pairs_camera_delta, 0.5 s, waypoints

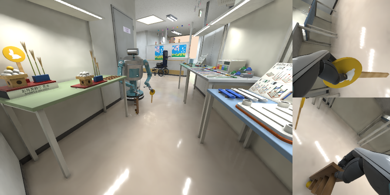R -159 3 1919, -8 93 37, 93 20 -30, 6, tips 15 33 124, 22 53 125, 5 55 125. L 122 -111 2165, 42 73 54, -46 -34 82, 3, tips 14 -35 124, 19 -53 126, 3 -54 125. Base. Camera 1036, -1 -93 -37

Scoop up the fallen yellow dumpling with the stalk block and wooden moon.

R: position x=-10 y=-2 z=+2 rotation rx=+0.0 ry=-2.5 rz=-0.9 grip=-6 thumb thumb_x=+6 thumb_y=+31 thumb_z=-13 index index_x=-3 index_y=-22 index_z=-12 middle middle_x=+0 middle_y=-7 middle_z=-4 | L: position x=+0 y=-1 z=+0 grip=-3 thumb thumb_x=+3 thumb_y=-23 thumb_z=-9 index index_x=+0 index_y=+17 index_z=-8 middle middle_x=+1 middle_y=+9 middle_z=-5 | base forward=+0 left=+0 turn_left=+0.0
